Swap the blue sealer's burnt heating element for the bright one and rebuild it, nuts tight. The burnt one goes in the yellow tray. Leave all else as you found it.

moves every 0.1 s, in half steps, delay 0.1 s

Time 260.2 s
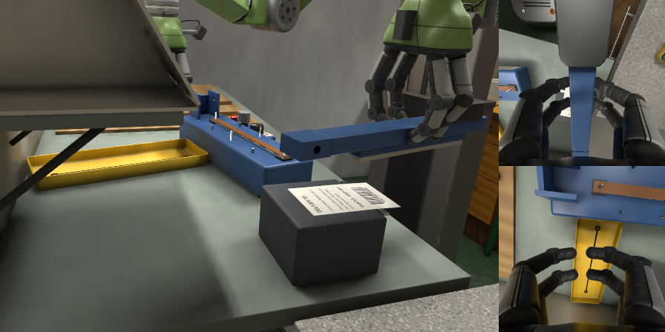C520 R459541459499600499564499423012t518486630i518513630m482514630r482486630e511501514 L550531382500600500553500415029t519522646i518477646m482477646r482522646e589491445

R499480557502482500500
R500486577502474500500
R501492603502466498500
R502498623502460498500
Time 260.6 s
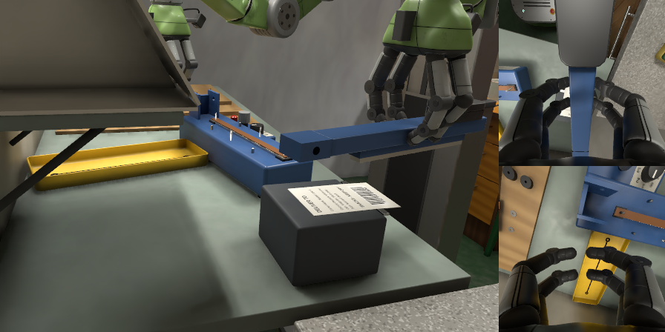C520 R459538471499600500575500434012t518486630i518513630m482514630r482486630e512503521 L550531382500600500553500415029t519522646i518477646m482477646r482522646e589491445

R500506634502458500500
R500518636502456500500
R499528632502456498500
R499536630502456498500
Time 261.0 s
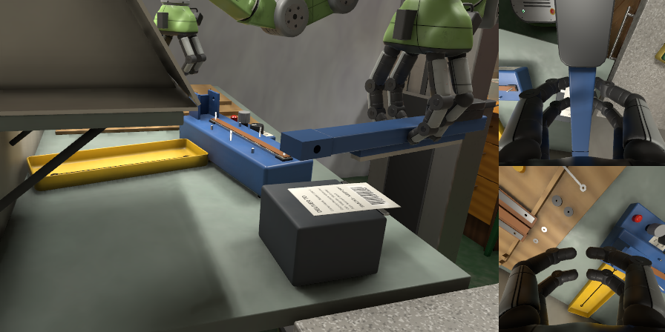C520 R459538497499600499591500458012t518486630i518513630m482514630r482486630e519504537 L550531382500600500553500415029t519522646i518477646m482477646r482522646e589491445

R499540630502456500500
R499542630502456500500
R499542630502456500500
R499540632502458500500
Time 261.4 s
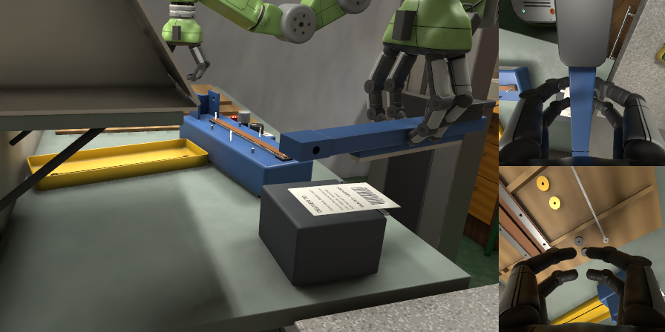C520 R459546523500600499599500489012t518486630i518513630m482514630r482486630e527509550 L550531382500600500553500415029t519522646i518477646m482477646r482522646e589491445

R501540632502458500500
R502538621502460500500
R501534605500464502500
R499526581500472502500
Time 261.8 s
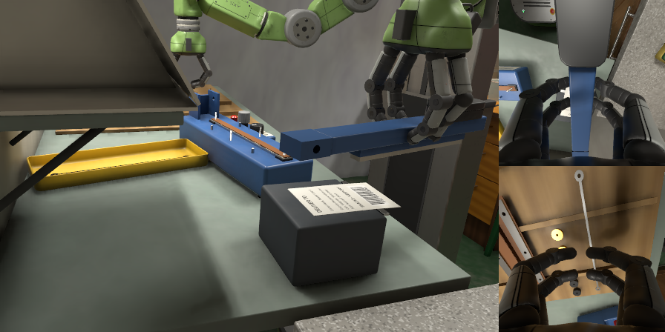C520 R458555549501600499598500519012t518486630i518513630m482514630r482486630e532512558 L550531382500600500553500415029t519522646i518477646m482477646r482522646e589491445

R501516555502482500500
R501508528502492500500
R502502512502496502500
hold
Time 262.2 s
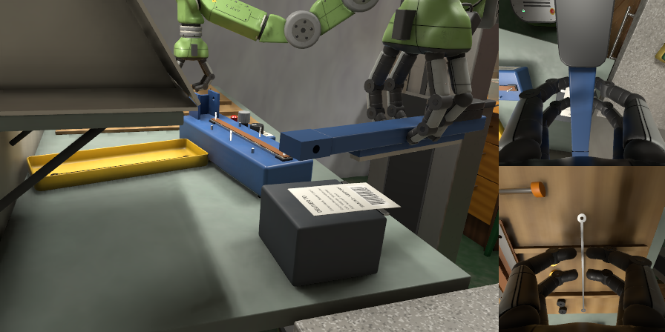C520 R458559562501600499594500533012t518486630i518513630m482514630r482486630e533513561 L550531382500600500553500415029t519522646i518477646m482477646r482522646e589491445

R502498502
hold
hold
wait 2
R502500500
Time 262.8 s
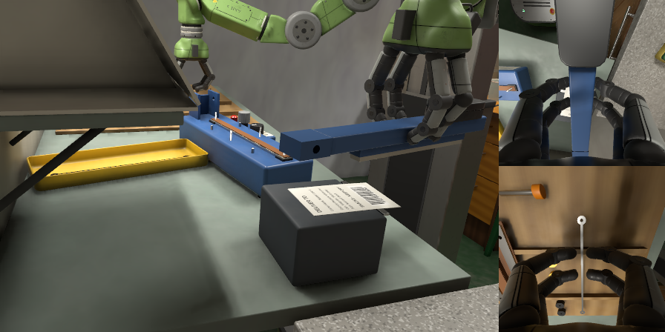C520 R458559562500600500594500534012t518486630i518513630m482514630r482486630e534513561 L550531382500600500553500415029t519522646i518477646m482477646r482522646e589491445

Re504450501
Re504450499
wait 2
R502518502
R503534504500502500500
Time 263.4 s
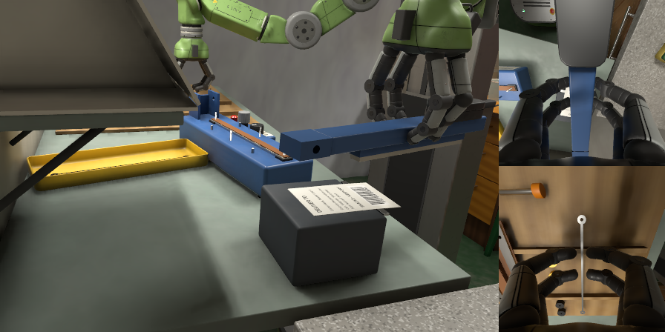C520 R458559562500600500594500534012t518486630i518513630m482514630r482486630e534513561 L550531382500600500553500415029t519522646i518477646m482477646r482522646e589491445

R503538504
R503530504498502500500t500503500i500498500m500497500r500503500
R503518504t500506500i500495500m500495500r500505500
hold
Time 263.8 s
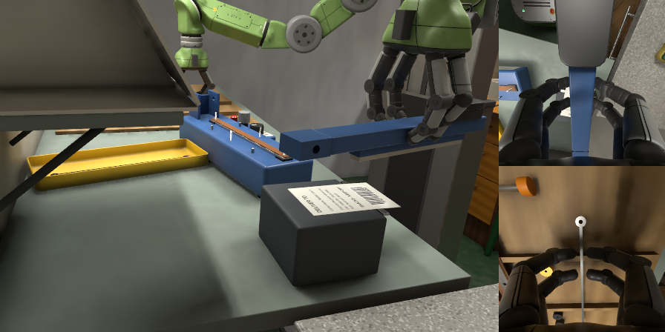C520 R459566562500600500595500533011t518486630i518513630m482513630r482487630e535516561 L550531382500600500553500415029t519522646i518477646m482477646r482522646e589491445

R500500502t500504500i500495500m500495500r500505500
Rt500503500i500495500m500495500r500505500
Rt500503500i500495500m500495500r500505500
Rt500499500i500499500m500499500r500501500
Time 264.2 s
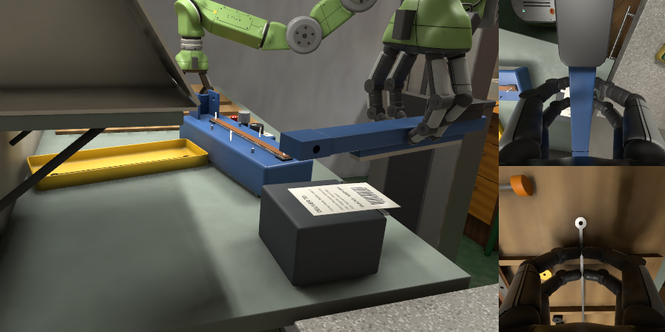C520 R458567562500600499595500532000t518492630i518508630m482508631r482492631e535516561 L550531382500600500553500415029t519522646i518477646m482477646r482522646e589491445

Rt500501499i500497498m500497498r500503498
R502500502t500502497i500496496m500495496r500505496
R502490502t500502498i500496497
R502478502m500496497r500504497
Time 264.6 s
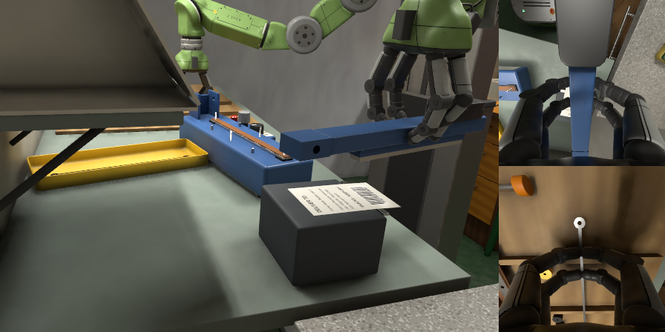C520 R458567562500600499595500532000t518493630i518506630m482507630r482493630e535516561 L550531382500600500553500415029t519522646i518477646m482477646r482522646e589491445

R502472502
R502472502
R502476502
R502480502
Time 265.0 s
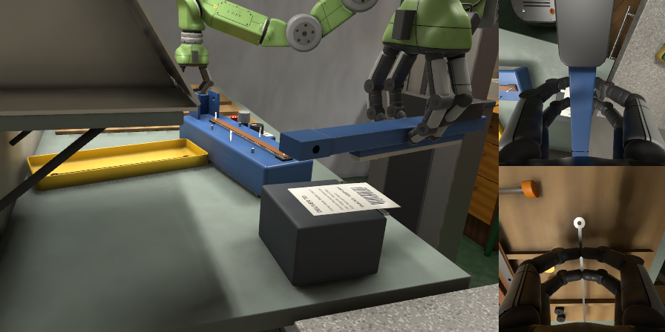C520 R459562562500600499595500532000t518493630i518506630m482507630r482493630e534514561 L550531382500600500553500415029t519522646i518477646m482477646r482522646e589491445

R500488502
hold
hold
R502478500
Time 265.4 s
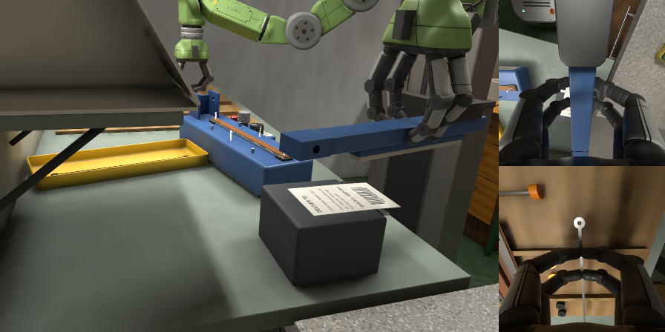C520 R458560562500600499595500532000t518493630i518506630m482507630r482493630e534513561 L550531382500600500553500415029t519522646i518477646m482477646r482522646e589491445

R501456494
R501436471500498500500
R502430447500496498500
R500426423500496500500
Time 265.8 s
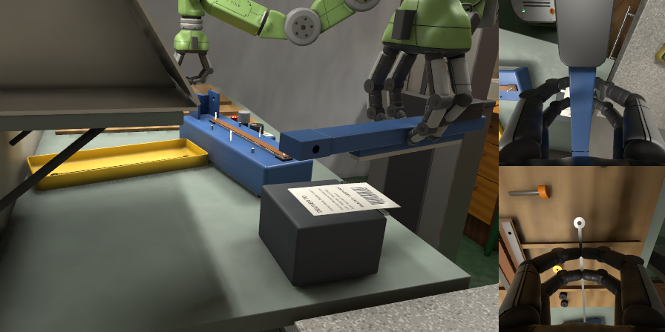C520 R458552560500600499594500533000t518493630i518506630m482507630r482493630e533510561 L550531382500600500553500415029t519522646i518477646m482477646r482522646e589491445

R503432404500494500500
R513450391500494498500
R520470385500494498500
R527488382498494500500
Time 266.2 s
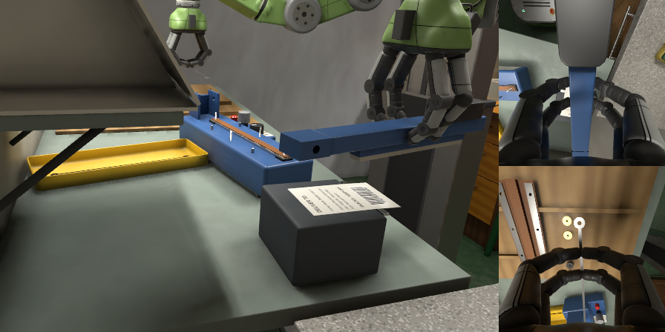C520 R459539541500600500593500536000t518493630i518506630m482507630r482493630e530502556 L550531382500600500553500415029t519522646i518477646m482477646r482522646e589491445

R533496381498494500500
R540500382498494500500
R544498383498492498500
R550500384498492498500
